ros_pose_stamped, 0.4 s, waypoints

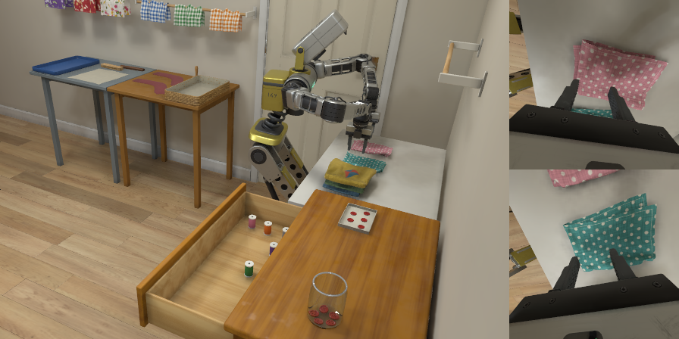R 361 -161 832, 2 10 -100, 99 -16 0, 56. L 389 33 833, -1 -10 -100, 99 -16 1, 54. Base. Camera 334 -2033 1644, -21 86 -46, 96 26 5
right_pose: {position: {x: 0.3614, y: -0.1607, z: 0.8320}, orientation: {x: -0.761, y: -0.647, z: -0.038, w: 0.031}}
right_gripper: {position: 0.0561}
left_pose: {position: {x: 0.3892, y: 0.0328, z: 0.8326}, orientation: {x: 0.761, y: 0.647, z: -0.036, w: 0.035}}
left_gripper: {position: 0.0543}
base: {forward: 0.0000, left: 0.0000, turn_left: 0.000}

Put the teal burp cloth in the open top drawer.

right_pose: {position: {x: 0.3635, y: -0.1608, z: 0.7769}, orientation: {x: -0.761, y: -0.647, z: -0.040, w: 0.035}}
left_pose: {position: {x: 0.3931, y: 0.0326, z: 0.7777}, orientation: {x: 0.761, y: 0.646, z: -0.042, w: 0.034}}
base: {forward: 0.0002, left: 0.0000, turn_left: 0.000}
